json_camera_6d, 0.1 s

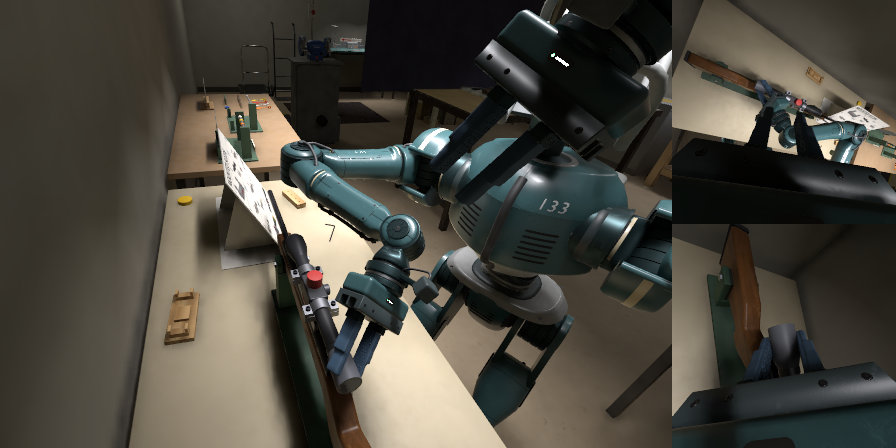R 14 199 453, -44 85 -29, -60 -52 -61, 35. L 112 -44 299, -56 63 53, -42 -77 48, 30. Base. Camera 629, 7 -83 -55
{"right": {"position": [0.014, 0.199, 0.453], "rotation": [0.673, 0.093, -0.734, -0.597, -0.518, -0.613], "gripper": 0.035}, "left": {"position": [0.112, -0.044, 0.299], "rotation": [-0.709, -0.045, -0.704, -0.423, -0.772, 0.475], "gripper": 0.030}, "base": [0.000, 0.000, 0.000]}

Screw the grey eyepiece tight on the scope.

{"right": {"position": [0.014, 0.200, 0.453], "rotation": [0.706, 0.126, -0.697, -0.513, -0.587, -0.626], "gripper": 0.050}, "left": {"position": [0.111, -0.044, 0.299], "rotation": [-0.709, -0.045, -0.704, -0.423, -0.772, 0.475], "gripper": 0.030}, "base": [0.000, 0.000, 0.001]}
